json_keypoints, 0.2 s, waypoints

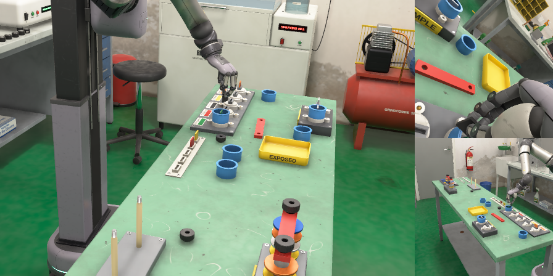R 439 -222 102, 2 -2 -100, 84 -53 3, 0, tips 12 34 104, 20 45 105, 5 46 105, -8 36 47. Base. Camera 579 -1645 576, -12 91 -40, 99 16 6
{"arm": {"points": [436.7, -220.3, 221.6, 430.9, -217.0, 101.3, 447.8, -227.7, 101.9], "thumb": [12.5, 33.7, 103.8], "index": [20.0, 44.9, 105.0], "middle": [4.7, 45.9, 104.6], "ring": [-8.3, 35.7, 46.9]}, "base": [0.0, 0.0, 0.000]}

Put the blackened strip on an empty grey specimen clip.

{"arm": {"points": [441.4, -140.4, 218.9, 435.5, -138.3, 98.6, 454.9, -142.9, 99.3], "thumb": [14.6, 49.0, 97.6], "index": [18.0, 36.7, 101.5], "middle": [4.4, 38.7, 100.9], "ring": [-8.3, 35.3, 47.2]}}
